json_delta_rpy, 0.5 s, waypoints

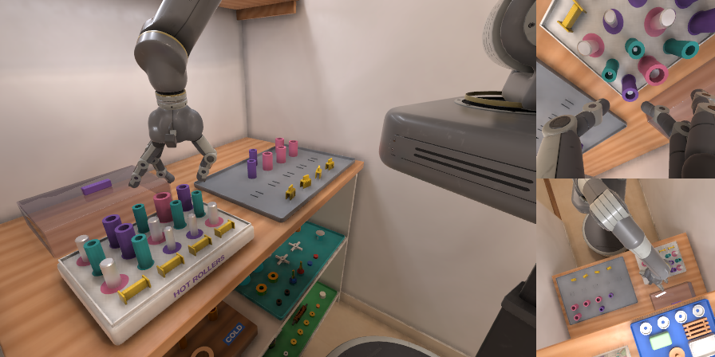R 512 393 132, 18 -3 -98, 37 93 4, 53, tips 0 -39 176, 30 111 168, 0 37 178, -30 109 169. Base. Camera -97 494 392, 79 -44 -43, -49 -87 -2

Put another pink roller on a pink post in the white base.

{"arm": {"position": {"x": 90.1, "y": -166.1, "z": -10.1}, "rotation": {"roll": 0.2, "pitch": -0.1, "yaw": -7.5}, "grip": 0.38, "thumb": {"thumb_x": 0.0, "thumb_y": -2.7, "thumb_z": -0.1}, "index": {"index_x": 0.0, "index_y": 14.2, "index_z": -11.5}, "middle": {"middle_x": 0.0, "middle_y": 3.3, "middle_z": -0.1}, "ring": {"ring_x": 0.0, "ring_y": 15.2, "ring_z": -12.0}}, "base": {"forward": 0.2, "left": 0.0, "turn_left": 0.0}}
